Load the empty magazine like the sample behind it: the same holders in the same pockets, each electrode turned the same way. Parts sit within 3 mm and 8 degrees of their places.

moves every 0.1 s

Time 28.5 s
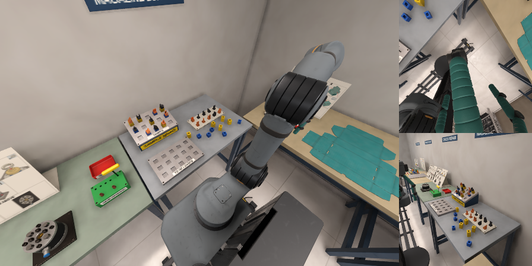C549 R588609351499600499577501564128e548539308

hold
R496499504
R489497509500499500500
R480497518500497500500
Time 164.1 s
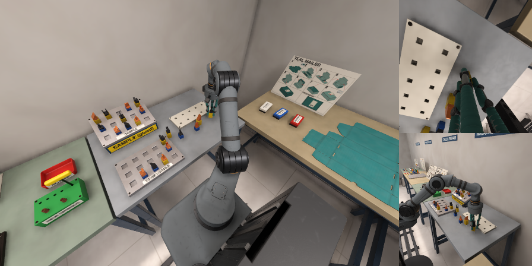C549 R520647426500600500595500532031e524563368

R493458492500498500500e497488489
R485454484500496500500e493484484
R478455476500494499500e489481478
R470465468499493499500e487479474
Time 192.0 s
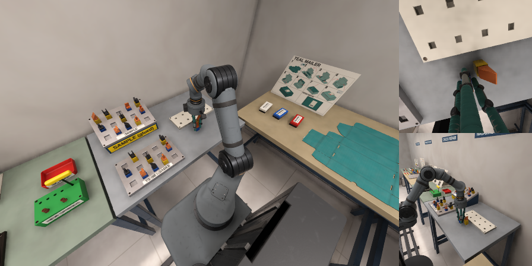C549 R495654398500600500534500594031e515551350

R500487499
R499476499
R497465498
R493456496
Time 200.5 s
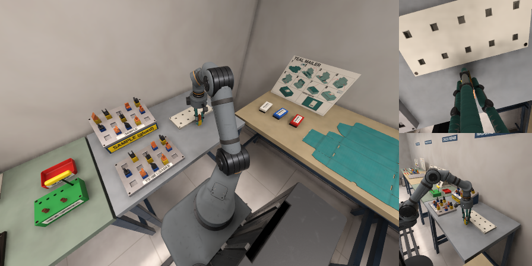C549 R498652410500600500537500593031e515556358

R500498500
R500490500
R499478499
R498465497
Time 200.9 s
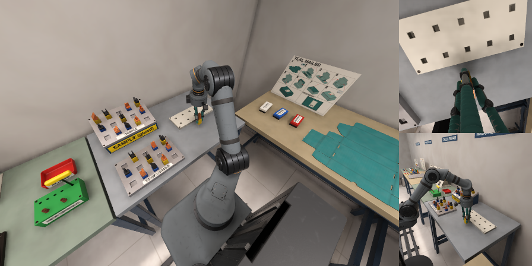C549 R498647410500600500537500593031e515554357

R495453495
R489448490
R482446484
R472453476
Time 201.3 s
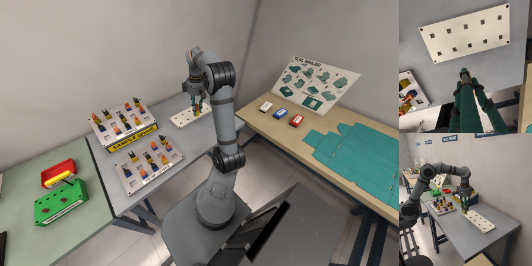C549 R494626406499600501537500593031e513548350

R464462469
R458477464
R454487461499499500500e485495481
R452495460e485496483
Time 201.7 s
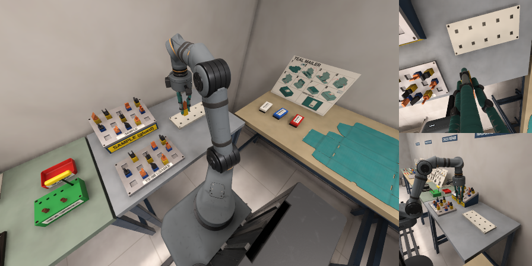C549 R476614392500600501536499593031e507544341

R452498460e484496484
R452500459
R453500461
R453500461
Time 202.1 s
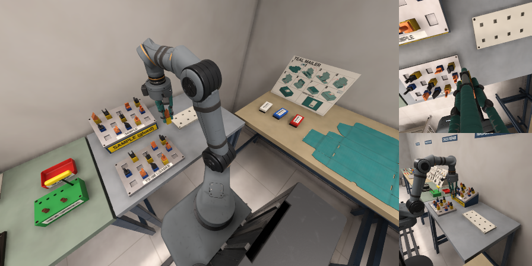C549 R455614374500600501536499593031e498543334

R453499461499499501500
R453499461
R453500461
R452500460
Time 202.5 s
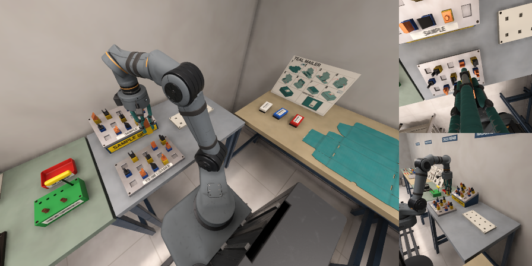C549 R434614357500600500536500593031e486543330

R453501460500499500500
R454506461
R455513462
R459524465e469514491
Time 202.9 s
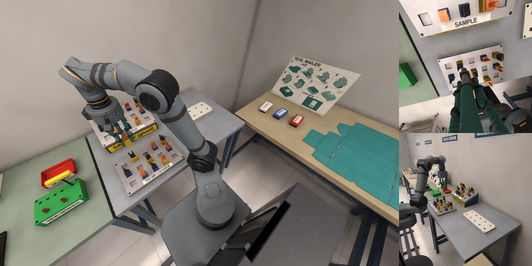C549 R414617341501600501535499594031e470546325

R466535471e474515493
R477542481
R486542489
R494533496499500502500
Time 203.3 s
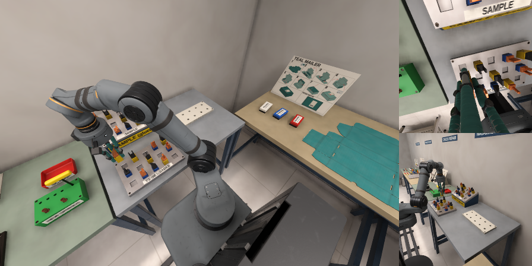C549 R402634331501600501535499594031e459552322

R499522499
R501511501
hold
hold
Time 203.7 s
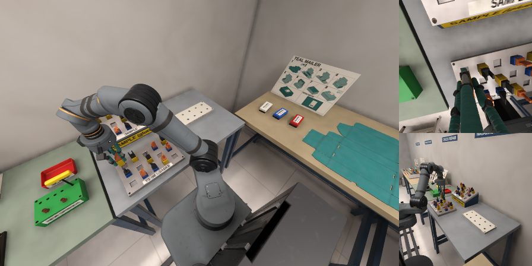C549 R402640331500600500535500594031e459554323

hold
R500506501
R500512502500499499500
R500513501
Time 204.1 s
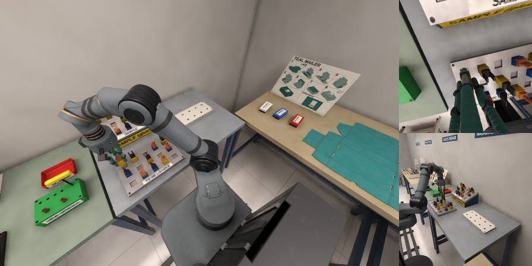C549 R402643331500600500534500594031e458555323

R500510501
R501507500
R500506500
R500505500
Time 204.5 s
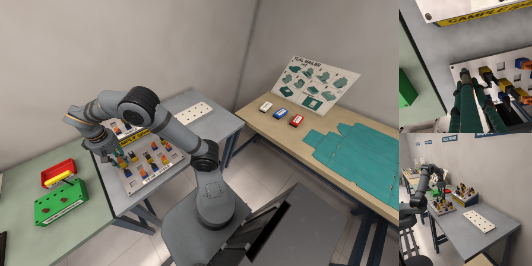C549 R402647331501600500534500594031e457556323

R500505500
R500505501
R500504501
R500502501
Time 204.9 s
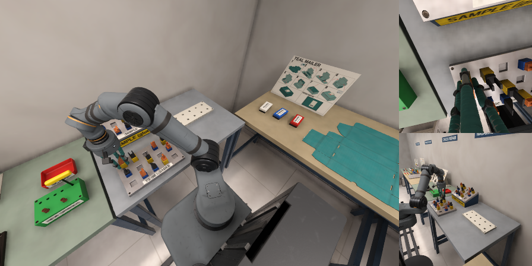C549 R402649331501600500534500594031e457557323

hold
hold
R500501501500500500510
R500501501500500500508
